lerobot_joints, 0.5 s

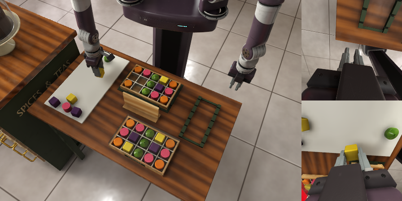R joints 18 28 42 105 -2 5 73, 341 -282 93, 0 -1 -100, -100 -1 0, 36. L joints 36 13 57 99 1 10 -51, 292 354 113, 1 0 -100, -26 -97 0, 16. Torso joints 779. Base. Camera 952 122 939, -51 -12 -85, -24 97 0
{"right_j1.pos": 18.4, "right_j2.pos": 28.0, "right_j3.pos": 42.0, "right_j4.pos": 105.0, "right_j5.pos": -2.2, "right_j6.pos": 4.6, "right_j7.pos": 73.0, "right_grip.pos": 38, "left_j1.pos": 35.6, "left_j2.pos": 13.2, "left_j3.pos": 57.5, "left_j4.pos": 98.7, "left_j5.pos": 0.6, "left_j6.pos": 10.2, "left_j7.pos": -51.1, "left_grip.pos": 17, "t1.pos": 778.6, "forward.pos": 0.0, "left.pos": 0.0, "turn_left.pos": 0.0}

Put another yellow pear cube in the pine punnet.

{"right_j1.pos": -7.4, "right_j2.pos": 28.0, "right_j3.pos": 41.7, "right_j4.pos": 106.2, "right_j5.pos": -2.0, "right_j6.pos": 4.3, "right_j7.pos": 109.2, "right_grip.pos": 35, "left_j1.pos": 35.7, "left_j2.pos": 13.1, "left_j3.pos": 57.5, "left_j4.pos": 98.8, "left_j5.pos": 0.9, "left_j6.pos": 10.2, "left_j7.pos": -51.5, "left_grip.pos": 17, "t1.pos": 778.5, "forward.pos": -0.2, "left.pos": 0.0, "turn_left.pos": 0.0}
